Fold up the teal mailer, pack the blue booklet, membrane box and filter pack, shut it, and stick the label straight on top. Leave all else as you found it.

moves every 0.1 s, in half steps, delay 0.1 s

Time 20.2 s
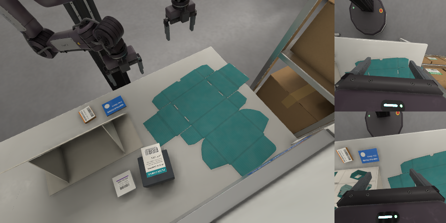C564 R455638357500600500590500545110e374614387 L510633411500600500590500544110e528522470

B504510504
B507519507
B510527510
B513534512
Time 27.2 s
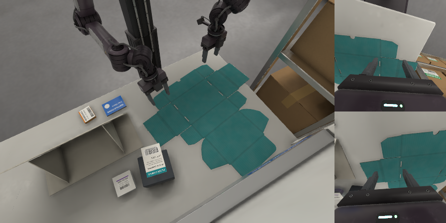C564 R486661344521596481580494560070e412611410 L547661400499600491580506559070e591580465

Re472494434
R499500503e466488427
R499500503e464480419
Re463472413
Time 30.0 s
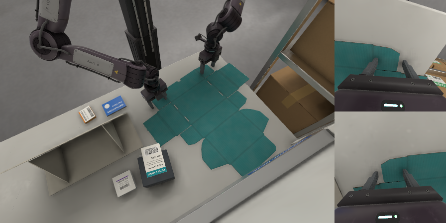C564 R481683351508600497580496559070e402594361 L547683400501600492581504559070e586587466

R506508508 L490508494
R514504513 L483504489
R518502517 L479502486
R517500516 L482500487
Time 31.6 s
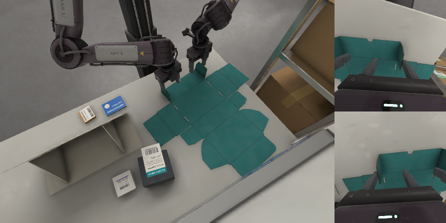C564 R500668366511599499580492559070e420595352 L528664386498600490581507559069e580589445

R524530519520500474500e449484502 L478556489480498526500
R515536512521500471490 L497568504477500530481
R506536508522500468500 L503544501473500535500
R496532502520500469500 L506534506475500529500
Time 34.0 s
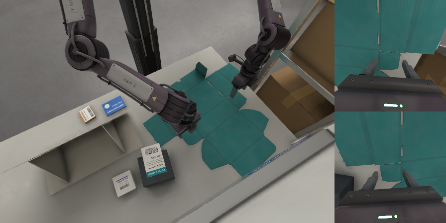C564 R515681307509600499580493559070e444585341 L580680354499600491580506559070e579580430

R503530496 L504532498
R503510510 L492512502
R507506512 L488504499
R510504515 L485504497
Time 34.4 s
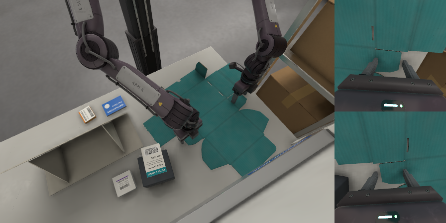C564 R516683307508600497580495559072e448586342 L580682354501600491581505559071e576581428

R513502516 L481500494
R512492514e510494497 L484490495e495492487
R509478513 L490478498
R511466512 L489466497
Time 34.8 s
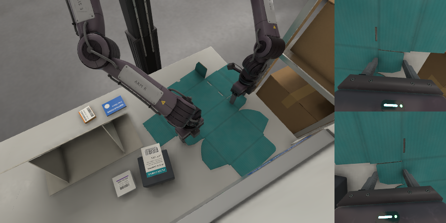C564 R517681308508600497580495559072e448585341 L578681353501600491581505559071e577580427

R513460516 L484460495
R520454521 L476454488
R530454527 L466454479
R543458534 L456458471
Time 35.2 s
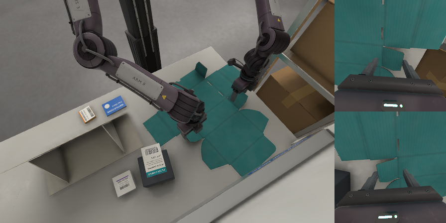C564 R520672310508600497580496559072e447583340 L575672351501600492580504559072e578577426

R551466541 L447466465
R558482546 L440482459
R558500546504500495488 L440500459497500506489
R550520539510500488500 L447520465491500514500
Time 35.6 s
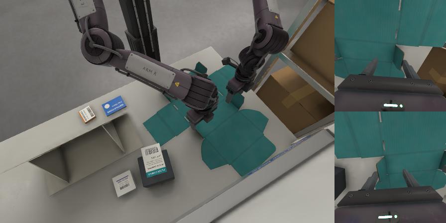C564 R532664319509600497580495559070e456582341 L563664342500600491581505559069e573575419

R536538530516500478479 L459538474486500521480
R521556518522500473500 L477556487481500528500
R506564508523500470496 L491560496478500532500
R504542507522500465500 L495540498476500531500
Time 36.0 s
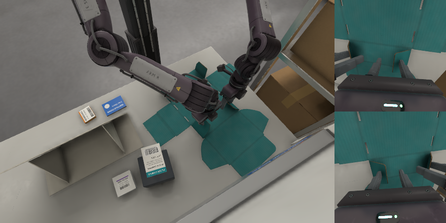C564 R537675322528595512577470557048e453587344 L559675337480595478577529557050e572581423

R492532506520500469500 L498532510476498528500
R491520505512500480500 L500520513484498517500
R495510507 L501510511494500506497
R495508516 L499508519
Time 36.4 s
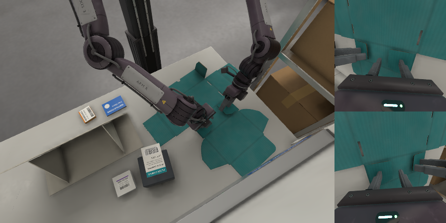C564 R537678322539590519573457554047e450589345 L559678339471590468573542553049e574585429

R495508530 L498508530
R494508540 L496508539e518504525
R494506544 L496506540
R496506543 L496506540
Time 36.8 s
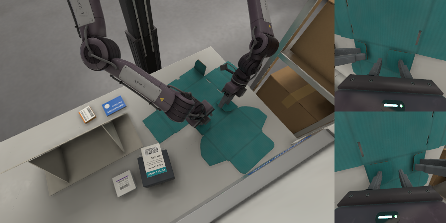C564 R536678328539590518573458554048e445592346 L558678344471590469573542553046e578586435

R496508539e493506504 L496506536
L497506524
R496506514
L497506506503500501503
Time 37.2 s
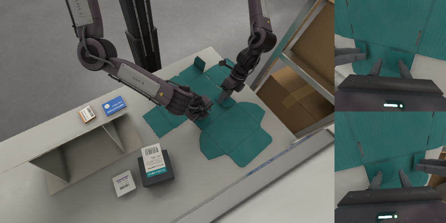C564 R536678332539590518573458554048e443593347 L558678348471590469573542553046e580586439

L497506506503500501503
L497506506503500501503
L497506506500500500503
L498506508500500500503
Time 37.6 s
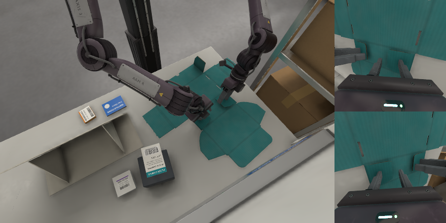C564 R536678332539590519573458554047e443593347 L558678348471590469573542553046e580586439

hold
L497506506503500501503
hold
hold
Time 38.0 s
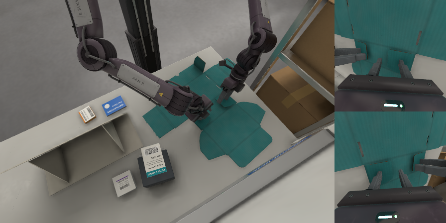C564 R536678332539590519573458554047e443593347 L558678348471590469573542553048e580586439

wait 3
R495460507500500504503 L499460507504500498500
R492416506498500508508 L498416508506500494508
R479404502493502508500 L502404517504500491500
R455424505492502511523 L504424541508500489522
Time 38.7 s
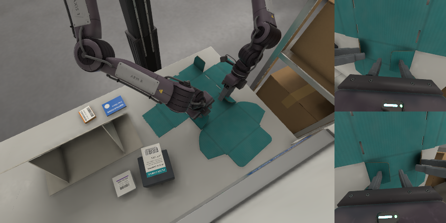C564 R535667332535592517574461555048e439590344 L558667349473592471574539554049e584582442

R424454511491500514500 L512454573510500485500
R399482510489500517524e436482491 L521484600514500484533e529480550
R388502507487500518500e429470486 L528504609514500484500e526480558
R389512500488500515508e432468491 L536512606512500485512
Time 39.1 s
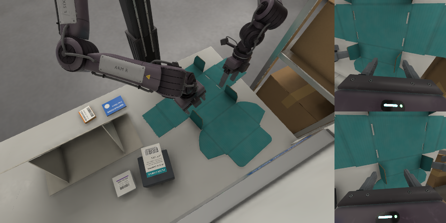C564 R517659334525596509578474557083e425585341 L562659366484596479578525557083e591578454

R393526486491500514500 L545526598511500487500
R396538478493498513507 L554538589510500488507
R400544474493500513500 L557544585508500489500
R405548474492500511500 L553546583508502489500
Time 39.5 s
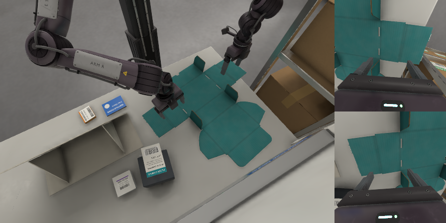C564 R493665330515599502580487559098e410581343 L573665387494599487580513559098e593575468

R428564484493500508500 L538564564506500490500
R454576495495500507500 L522578541505500493500
R478562498 L509560520
R496536500498500501503 L501532506500500500503
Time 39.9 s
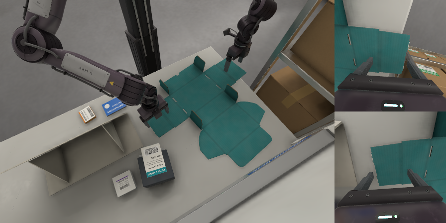C564 R480680327509600498581494559098e407582346 L580680400500600491581505559098e592578472

R507514505 L493512495
R513504511 L486502491
R515502515 L487498493
R514500513 L490496494
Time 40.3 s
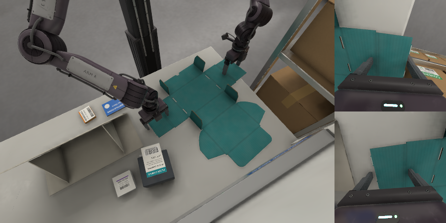C564 R480683327507600496581497559102e408584346 L578683398500600491581506559101e591579471

R514490513 L494488497
R510476511 L497476499
R512460510502500495500 L491460496e510484497
R516448514503500494500 L484450491496500502500
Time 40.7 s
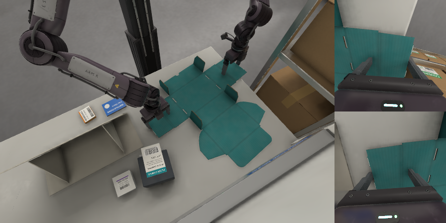C564 R482680328508600497581496559102e407583345 L578679398500600491581505559102e592578471

R526440523505500493500 L471442484496500505500
R528442524505500493500 L469444480497502506500
R497482499505500493497e490484494 L502484504496502509497
R464528474507500492500 L537530528494500510500
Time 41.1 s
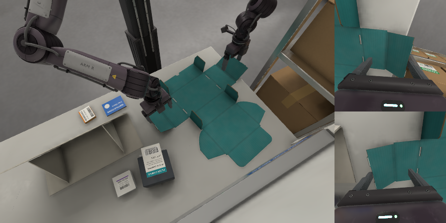C564 R485668331511599499580492559102e406579344 L574668395498599490581508559102e594575472

R468556478 L533558528
R491562496 L507562510
R510538511 L486540494
R520506517 L479506486
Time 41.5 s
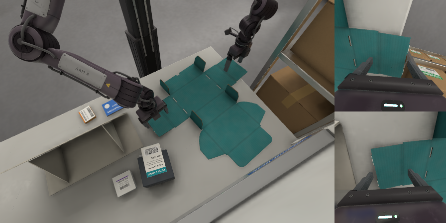C564 R481680327514599502580488558100e406582346 L579680399494599488580512559100e592578473

R521472518 L476470485
R524446524501498497477 L473448483498500501477
R528446524 L469446480e508488489
R533460528503498494466 L466460479496502505460e506492486
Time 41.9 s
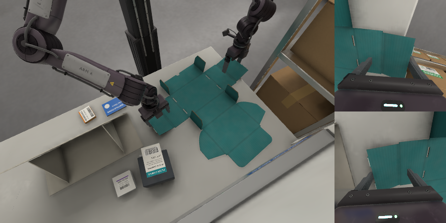C564 R483673329512599499581491558083e406580345 L577673397497599489580509559103e593576472

R527480522502500499500 L473480483499502503460
R518490513499500503469 L483490489502500499460
R508496507497500506500 L490496494503500494460
R496502502493500508500 L496502500504500491466
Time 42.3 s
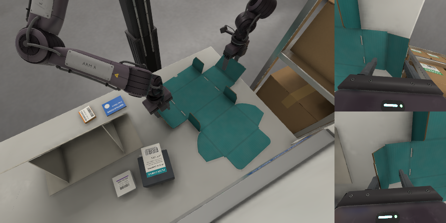C564 R488669332510600498581493559035e410582344 L572669394499600491580506559054e593577468

L497502504503500494500
R497500504498500501500
hold
R499500503500500500465 L496500502501500502466
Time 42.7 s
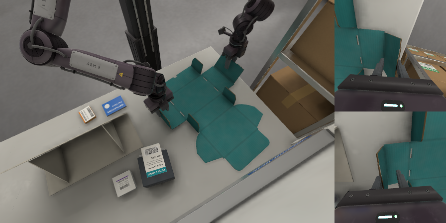C564 R487670332507600496581496559035e410582344 L572670394502600492581503559034e593577467

hold
hold
hold
L504508507501500497500
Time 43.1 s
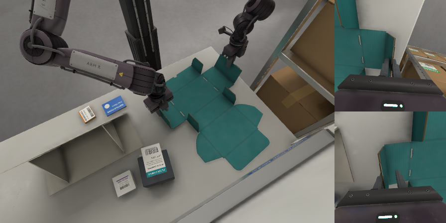C564 R487670332508600496581496559008e410582344 L571668393500600492581504559003e593577466

hold
hold
hold
R501482502 L499490503
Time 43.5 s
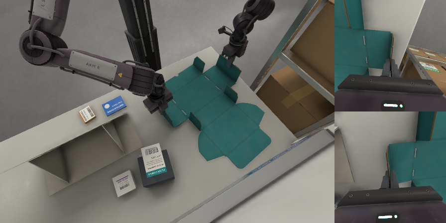C564 R487670332507600496581496559002e410582344 L571668393501600492581505559002e593577467

R499466498 L493470499
R500458500 L490456494
R507454510e513482482 L487452493
R518452517e526474473 L480452488e511476474
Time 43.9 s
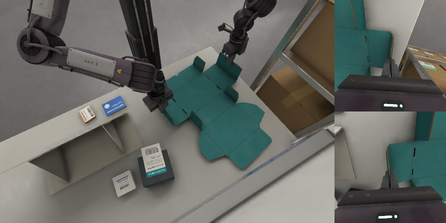C564 R488663332507600496581496559002e410579342 L571662392502600493581503559002e594576465

R528452524e534472471 L472450481e513464461
R537454528e543472470 L464452474e511464451
R543458534e550474471 L456458471e506466443
R546468537e558478472 L452468469e500464436
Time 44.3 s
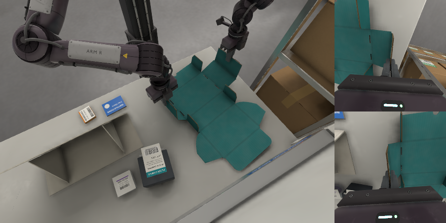C564 R495652338507600496581497559002e418573335 L563651387503600493581502559002e596568455

R546478537e559478475 L451478467e496466437
R542486532e553480481 L456486471e492474446
R533492528e544484488 L465492478e493480456
R518496517e524492494 L478496489e494488476
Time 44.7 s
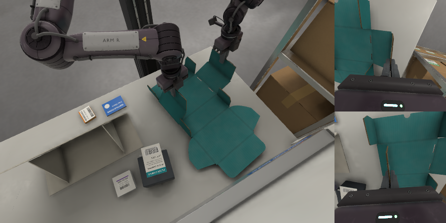C564 R503649343506600496581498559002e429569331 L555648381503600493581502559002e595562442

hold
R502498504
hold
L498500501
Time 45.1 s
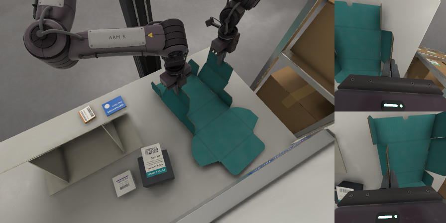C564 R505649345507600496581497559002e430568331 L553648380502600493581502559002e595561442

R497500499
R475504484e478482496 L508508507
R451510467e452470496 L516518514
R440512459 L517522516
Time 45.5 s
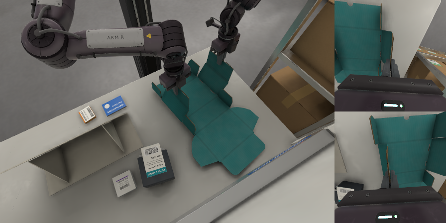C564 R501650342507600496581497559002e424565330 L555649381502600493581503559002e595562444

R438516460 L513522516
R441524461 L510516511
R447530465 L506508506
R465532478 L506500506
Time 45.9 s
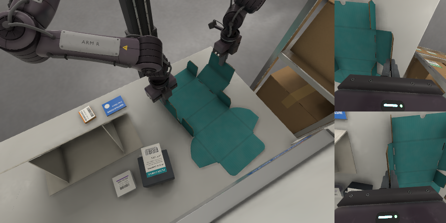C564 R487655332508600496581496559002e411562333 L558653383502600492581503559002e596563447

R485532492 L506492506
R508520507 L505480504
R527510522 L501472502
R536504529 L491470496
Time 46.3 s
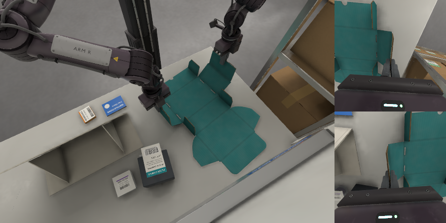C564 R486659331507600496581496559002e412564333 L559651384502600493581502559002e596561448

R534502530 L481474490e499480476
R527502524 L469482480e493478461
R520502517 L465490476e487490459
R513502511 L485496492e495498487
